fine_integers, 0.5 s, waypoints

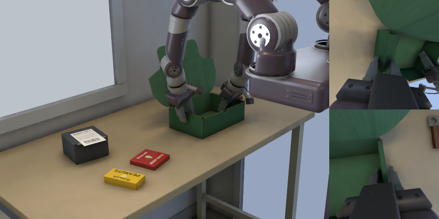R 462 -145 809, 50 -13 -86, 0 -99 15, 29. L 452 95 850, 5 -38 -93, -1 -93 38, 35. Base. Camera -543 1196 1426, 66 -66 -35, -71 -70 -3
46171,-14471,80876,28913,562,7689,2931,45162,9542,84954,27548,9,668,3460,0,0,0

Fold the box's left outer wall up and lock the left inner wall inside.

46181,-14561,80211,28771,553,8077,2931,45518,10350,82240,31408,-386,5872,2019,-8,-20,-11
